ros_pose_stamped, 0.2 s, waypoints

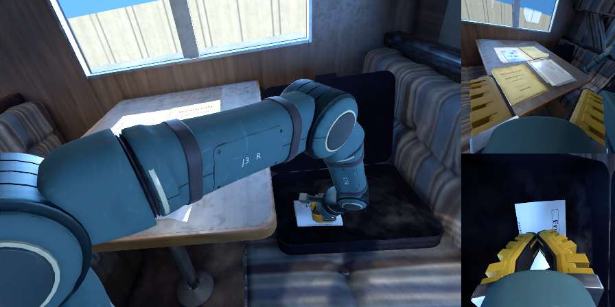R 128 -746 521, 55 -13 -83, 61 -61 50, 0. L 505 96 996, 15 -98 -14, -99 -16 6, 87. Camera -176 -244 1148, 68 -49 -54, -66 -73 -17
right_pose: {position: {x: 0.1279, y: -0.7460, z: 0.5215}, orientation: {x: 0.867, y: 0.401, z: 0.233, w: 0.181}}
right_gripper: {position: 0.0000}
left_pose: {position: {x: 0.5053, y: 0.0958, z: 0.9961}, orientation: {x: 0.585, y: -0.475, z: 0.485, w: 0.443}}
left_gripper: {position: 0.0870}

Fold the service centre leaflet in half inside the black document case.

right_pose: {position: {x: 0.1570, y: -0.7194, z: 0.5173}, orientation: {x: 0.859, y: 0.407, z: 0.262, w: 0.168}}
left_pose: {position: {x: 0.5055, y: 0.0955, z: 0.9960}, orientation: {x: 0.585, y: -0.475, z: 0.485, w: 0.443}}
